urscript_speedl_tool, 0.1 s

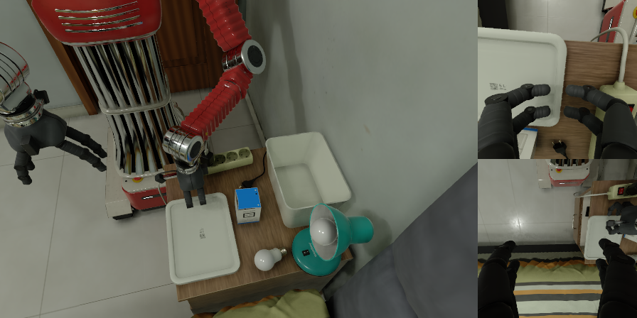R -362 514 366, 0 100 0, 97 0 23, 126, tips 18 -74 147, 18 74 147, -18 74 147, -18 -74 147. L -126 782 451, 1 100 -1, -26 2 97, 20, tips 18 19 131, 18 -18 131, -18 -18 131, -18 18 131. Camera 816, 1 80 60, 100 -1 0

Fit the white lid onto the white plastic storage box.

speedl(in_tool([0.000, 0.000, 0.000, 0.00, 0.00, 0.00]), a=5) # right
rq_move(0) # right
set_thumb([0.000, 0.000, 0.000]) # right
set_index([0.000, 0.000, 0.000]) # right
set_middle([0.000, 0.000, 0.000]) # right
set_ring([0.000, 0.000, 0.000]) # right
speedl(in_tool([0.001, 0.005, 0.008, -0.03, -0.01, 0.06]), a=5) # left
rq_move(214) # left
set_thumb([0.000, 0.000, 0.000]) # left
set_index([0.000, 0.000, 0.000]) # left
set_middle([0.000, 0.000, 0.000]) # left
set_ring([0.000, 0.000, 0.000]) # left
